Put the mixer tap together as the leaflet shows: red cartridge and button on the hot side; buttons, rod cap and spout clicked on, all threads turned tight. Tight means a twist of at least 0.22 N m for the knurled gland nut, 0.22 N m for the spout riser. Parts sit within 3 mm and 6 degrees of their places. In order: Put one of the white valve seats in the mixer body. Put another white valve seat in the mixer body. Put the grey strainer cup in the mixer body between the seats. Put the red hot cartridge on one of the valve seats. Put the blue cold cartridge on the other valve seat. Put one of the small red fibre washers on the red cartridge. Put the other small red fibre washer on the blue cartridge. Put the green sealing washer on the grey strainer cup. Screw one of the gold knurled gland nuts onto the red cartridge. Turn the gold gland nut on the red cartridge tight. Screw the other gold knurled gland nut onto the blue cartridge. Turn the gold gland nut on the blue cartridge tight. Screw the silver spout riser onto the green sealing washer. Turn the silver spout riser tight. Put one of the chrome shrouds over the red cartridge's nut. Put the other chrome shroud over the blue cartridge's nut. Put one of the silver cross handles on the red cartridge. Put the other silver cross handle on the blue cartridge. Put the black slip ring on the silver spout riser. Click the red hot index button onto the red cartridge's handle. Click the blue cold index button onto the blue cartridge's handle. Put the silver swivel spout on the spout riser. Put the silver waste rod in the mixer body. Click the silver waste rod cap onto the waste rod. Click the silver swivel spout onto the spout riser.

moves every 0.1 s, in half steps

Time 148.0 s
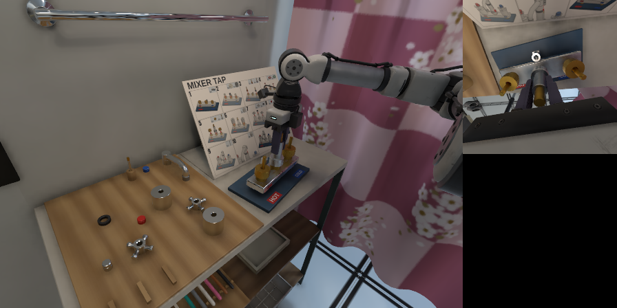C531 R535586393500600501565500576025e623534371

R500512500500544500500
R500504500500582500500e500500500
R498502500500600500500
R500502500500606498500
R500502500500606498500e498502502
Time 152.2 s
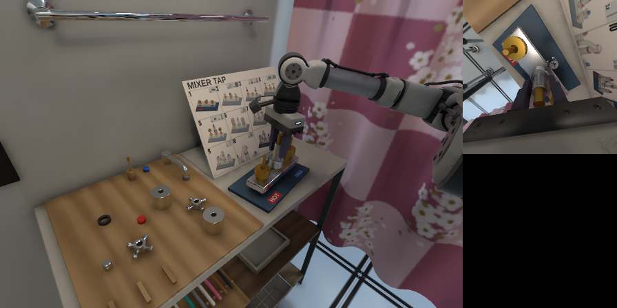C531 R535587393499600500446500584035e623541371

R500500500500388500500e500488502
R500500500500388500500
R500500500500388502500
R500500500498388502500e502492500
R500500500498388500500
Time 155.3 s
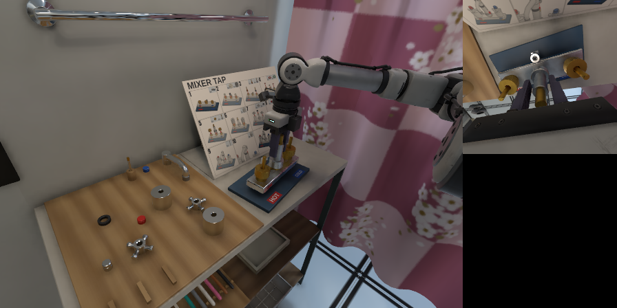C531 R535587393500600501569500573035e623535371

hold
hold
hold
hold
R500500500500526500500
R500500500500570500500e500498500
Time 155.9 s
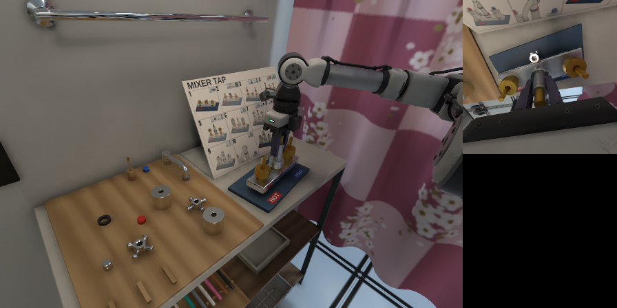C531 R535587393500600500574500568025e623535371

R500500500500600500500
R500500500500610498500
R500500500500612498500e498502502
R498500500500614498500
R498500500500614498500e495498503
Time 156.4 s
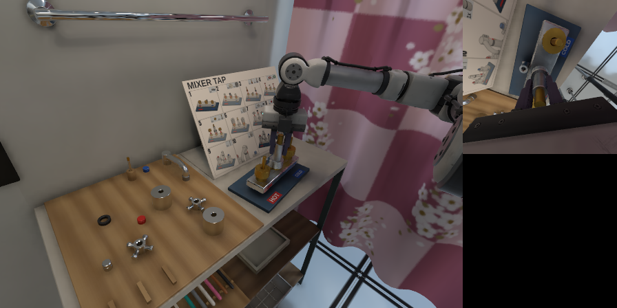C531 R535587393500600500597500476025e623536371

R498500500500612498500
R498500500501612496500
R498500500501612496500e493500505
R498500500500612498500
R498500500500614498500e495498503
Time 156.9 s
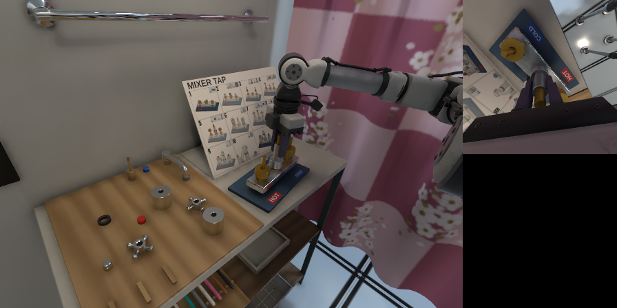C531 R536587393500600500529500404025e623537371

R498500500500614498500
R498500500500612498500
R496500499500612498500e495504503
R496500501500612498500
R498500502500612500500e496504501
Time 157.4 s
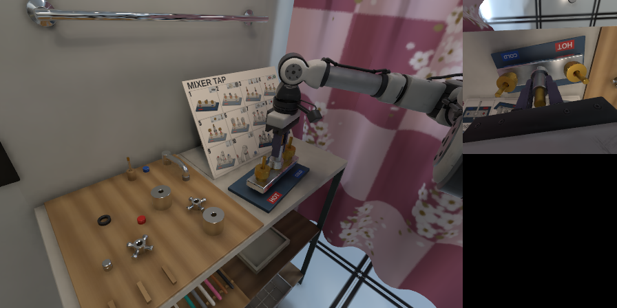C531 R536587393500600500432500426025e623538371

R498500502500614500500
R498500502500614498500e498504502
R498500502500612498500
R498500502500612498500
R498500502500614498500e500508500
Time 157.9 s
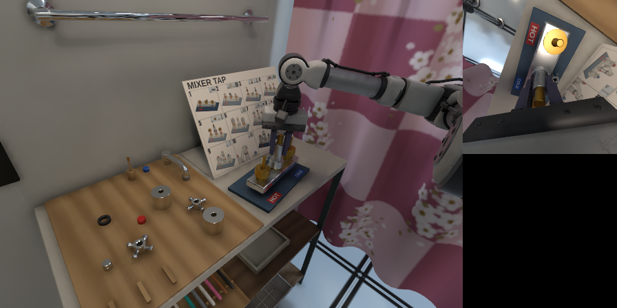C531 R535587393499600499401500511025e623541371

R498500502500614498500
R500500502500612498500e500502500
R500500502500612498500
R500500502500612498500
R500500502500588498500e493504503
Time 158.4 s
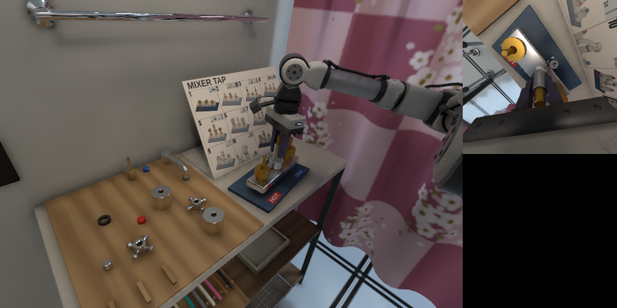C531 R535587393498600500468499595025e623543370

R500500500500544498500
hold
R500500500500502498500
hold
hold
R500500500498500498510
